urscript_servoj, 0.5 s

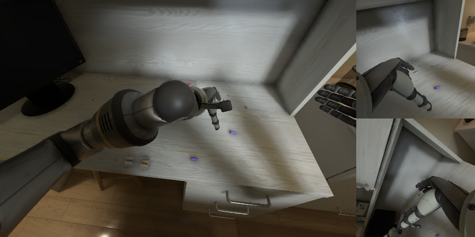R joints 10 38 40 138 -86 56 -94, 524 -264 1050, 31 94 11, 88 -25 -40, 81, tips 13 -10 103, 18 89 104, 3 90 105, -11 90 102, -24 88 86. L joints 74 23 -58 128 23 -82 79, 586 -73 917, 7 -51 -86, -99 9 -14, 61, tips 13 11 103, 13 -89 104, 5 -37 63, -8 -33 56, -18 -32 50. Torso joints 146. Camera 292 8 1231, 63 7 -77, 11 -99 0
servoj([0.1701, 0.6678, 0.7038, 2.4088, -1.5054, 0.9709, -1.6360]) # right
rq_move(0) # right
set_thumb([0.013, -0.010, 0.103]) # right
set_index([0.018, 0.089, 0.104]) # right
set_middle([0.003, 0.090, 0.105]) # right
set_ring([-0.011, 0.090, 0.102]) # right
set_little([-0.024, 0.088, 0.086]) # right
servoj([1.2836, 0.4075, -1.0077, 2.2295, 0.3980, -1.4238, 1.3830]) # left
rq_move(63) # left
set_thumb([0.013, 0.011, 0.103]) # left
set_index([0.013, -0.089, 0.104]) # left
set_middle([0.005, -0.037, 0.063]) # left
set_ring([-0.008, -0.033, 0.056]) # left
set_little([-0.018, -0.032, 0.050]) # left
set_torso([0.146])

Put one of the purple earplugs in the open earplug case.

servoj([1.2327, 0.3338, -1.0754, 2.1247, 0.2841, -1.3533, 1.3862]) # left
rq_move(140) # left
set_thumb([0.013, -0.007, 0.105]) # left
set_index([0.013, -0.072, 0.105]) # left
set_middle([0.005, -0.036, 0.063]) # left
set_ring([-0.009, -0.033, 0.056]) # left
